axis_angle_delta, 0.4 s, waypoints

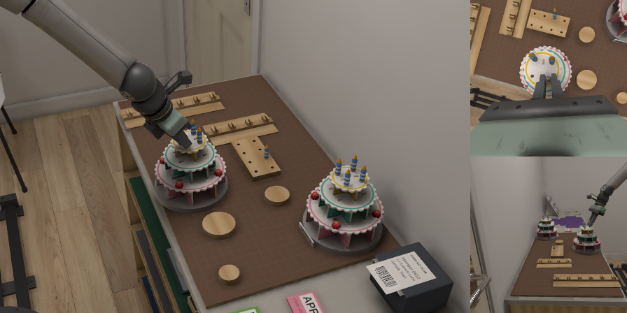R 577 -127 176, 45 16 -88, 33 -94 0, 11. Base. Camera 268 -1200 1004, 30 73 -62, 93 -37 1

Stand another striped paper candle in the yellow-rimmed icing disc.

position: 0.0 0.0 0.0; rotation: 0.45 0.89 0.00 0.4; gripper: 2.4
base: 0.0 0.0 0.0
